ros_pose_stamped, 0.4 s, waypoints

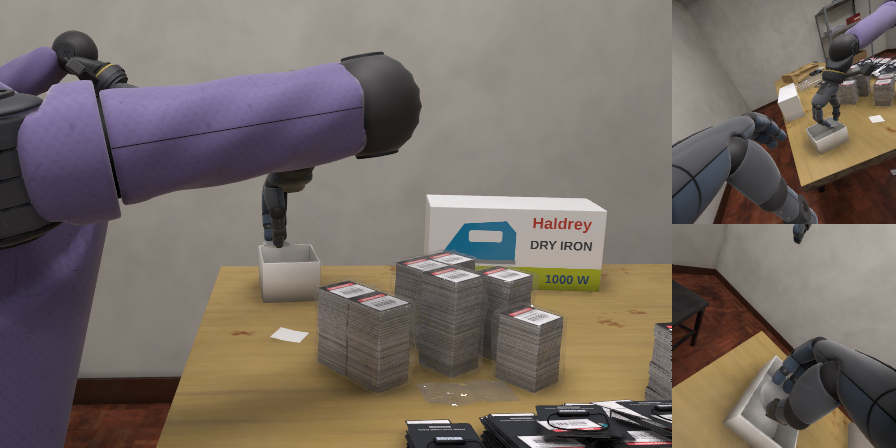R 614 -50 95, -1 0 -100, 63 78 0, 19, tips 16 19 106, 26 54 107, 7 54 107. L 568 184 213, -5 -34 -94, -79 59 -16, 83, tips 17 11 104, 26 -92 107, 7 -92 107. Camera -75 -767 326, 74 64 -21, 66 -75 1
right_pose: {position: {x: 0.6139, y: -0.0505, z: 0.0952}, orientation: {x: -0.332, y: -0.943, z: 0.000, w: 0.004}}
right_gripper: {position: 0.0187}
right_thumb: {thumb_x: 0.0157, thumb_y: 0.0195, thumb_z: 0.1062}
right_index: {index_x: 0.0263, index_y: 0.0538, index_z: 0.1071}
right_middle: {middle_x: 0.0072, middle_y: 0.0538, middle_z: 0.1071}
left_pose: {position: {x: 0.5679, y: 0.1842, z: 0.2133}, orientation: {x: 0.433, y: -0.885, z: 0.141, w: 0.100}}
left_gripper: {position: 0.0826}
left_thumb: {thumb_x: 0.0166, thumb_y: 0.0108, thumb_z: 0.1042}
left_index: {index_x: 0.0263, index_y: -0.0917, index_z: 0.1067}
left_middle: {middle_x: 0.0072, middle_y: -0.0917, middle_z: 0.1067}

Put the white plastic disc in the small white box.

right_pose: {position: {x: 0.6301, y: -0.0415, z: 0.0952}, orientation: {x: -0.334, y: -0.943, z: -0.002, w: 0.001}}
right_gripper: {position: 0.0045}
right_thumb: {thumb_x: 0.0177, thumb_y: 0.0338, thumb_z: 0.1033}
right_index: {index_x: 0.0263, index_y: 0.0464, index_z: 0.1042}
right_middle: {middle_x: 0.0072, middle_y: 0.0494, middle_z: 0.1052}
left_pose: {position: {x: 0.5678, y: 0.1834, z: 0.2131}, orientation: {x: 0.433, y: -0.885, z: 0.141, w: 0.099}}
left_thumb: {thumb_x: 0.0166, thumb_y: 0.0111, thumb_z: 0.1041}
left_index: {index_x: 0.0263, index_y: -0.0919, index_z: 0.1068}
left_middle: {middle_x: 0.0072, middle_y: -0.0917, middle_z: 0.1061}
